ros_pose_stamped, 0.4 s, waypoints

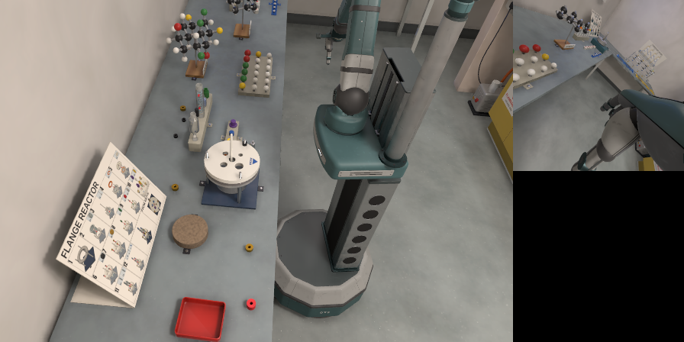R 3 -526 211, 0 0 -100, -13 -99 0, 72, tips 15 -12 123, 15 106 124, 6 44 75. Base. Camera 487 1014 1173, -9 -66 -74, -100 7 5
pose: {position: {x: 0.0029, y: -0.5256, z: 0.2111}, orientation: {x: 0.998, y: -0.066, z: -0.002, w: 0.002}}
gripper: {position: 0.0720}
thumb: {thumb_x: 0.0150, thumb_y: -0.0122, thumb_z: 0.1229}
index: {index_x: 0.0154, index_y: 0.1060, index_z: 0.1236}
middle: {middle_x: 0.0065, middle_y: 0.0435, middle_z: 0.0745}
base: {forward: 0.0000, left: 0.0000, turn_left: 0.000}

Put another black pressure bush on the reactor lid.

pose: {position: {x: 0.0186, y: -0.5167, z: 0.2161}, orientation: {x: 0.998, y: -0.060, z: -0.001, w: 0.000}}
gripper: {position: 0.0565}
thumb: {thumb_x: 0.0150, thumb_y: 0.0023, thumb_z: 0.1249}
index: {index_x: 0.0154, index_y: 0.0965, index_z: 0.1256}
middle: {middle_x: 0.0062, middle_y: 0.0437, middle_z: 0.0753}
base: {forward: -0.0001, left: 0.0000, turn_left: 0.000}
